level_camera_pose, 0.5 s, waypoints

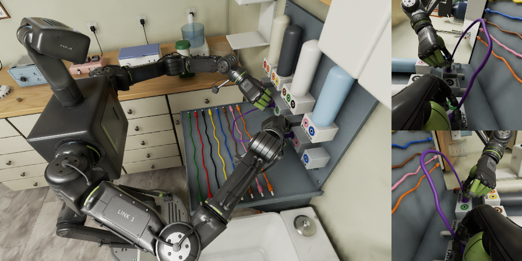R 239 547 474, 68 70 20, -12 -17 98, 0, tips 17 36 106, 18 57 107, 6 44 69, -10 40 62, -21 39 56. L 220 546 629, 71 71 -5, -10 17 98, 0, tips 17 -37 105, 19 -57 107, 7 -44 69, -10 -40 62, -21 -40 57. Base. Camera 676, -7 72 69, 100 9 0
R560637368568570520488483598000t500500500i500500500m500500500r500500500l500500500 L555636407571571495490517598000t500500500i500500500m500500500r500500500l500500500 B500500500

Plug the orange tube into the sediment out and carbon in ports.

R550632366568571520489483598007t501496501i500505500m500500503r500500503l500500503 L545631408570571497488517598007t500505501i499495500m499499503r500500504l500500503
